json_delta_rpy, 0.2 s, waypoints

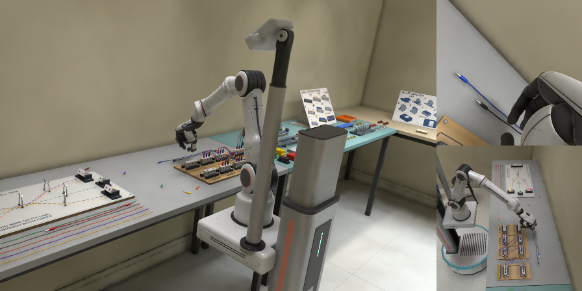R 667 -230 75, -3 -24 -97, 100 -9 -1, 6, tips 24 47 155, 25 87 157, 9 61 105, -14 57 94, -30 55 84. Base. Camera -766 1263 785, 61 -73 -31, -74 -66 12

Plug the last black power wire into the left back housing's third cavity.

{"arm": {"position": {"x": 24.8, "y": 3.6, "z": -5.3}, "rotation": {"roll": 7.6, "pitch": -0.8, "yaw": 0.7}, "grip": 0.05, "thumb": {"thumb_x": -0.5, "thumb_y": -0.7, "thumb_z": -0.1}, "index": {"index_x": -0.1, "index_y": -0.4, "index_z": -0.2}, "middle": {"middle_x": -0.1, "middle_y": 0.2, "middle_z": 0.4}, "ring": {"ring_x": -0.1, "ring_y": 0.5, "ring_z": -0.4}, "little": {"little_x": -0.5, "little_y": 0.8, "little_z": -0.6}}}
